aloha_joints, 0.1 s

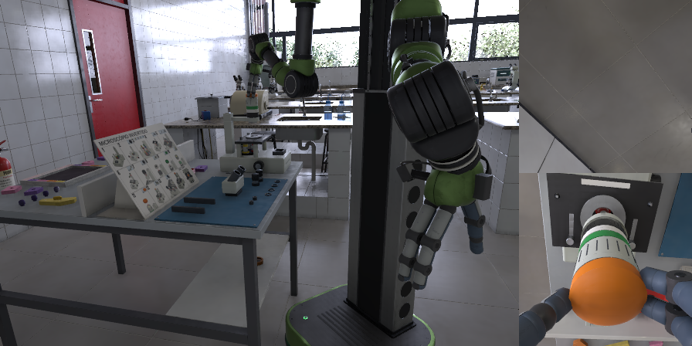R joints 89 -2 128 -14 -87 -144, 86 -627 354, 18 -12 -98, 57 82 0, 47, tips 0 -31 145, 12 33 146, -12 32 146. L joints 41 33 49 -27 -113 -44, 443 594 175, 0 0 -100, -100 0 0, 126, tips 0 75 145, 12 -74 147, -12 -74 147. Torso joints 819. Base. Camera 889 856 438, -47 -84 -27, -87 50 -4
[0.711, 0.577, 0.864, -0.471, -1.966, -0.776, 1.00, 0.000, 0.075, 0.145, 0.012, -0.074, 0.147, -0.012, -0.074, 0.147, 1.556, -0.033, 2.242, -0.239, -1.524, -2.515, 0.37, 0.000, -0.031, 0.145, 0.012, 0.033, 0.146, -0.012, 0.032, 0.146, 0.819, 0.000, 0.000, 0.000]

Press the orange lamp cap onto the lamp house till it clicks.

[0.710, 0.574, 0.871, -0.472, -1.970, -0.777, 1.00, 0.000, 0.075, 0.145, 0.012, -0.074, 0.147, -0.012, -0.074, 0.147, 1.557, -0.041, 2.218, -0.241, -1.496, -2.509, 0.25, 0.000, -0.005, 0.136, 0.012, 0.010, 0.140, -0.012, 0.011, 0.140, 0.819, 0.000, 0.000, 0.000]
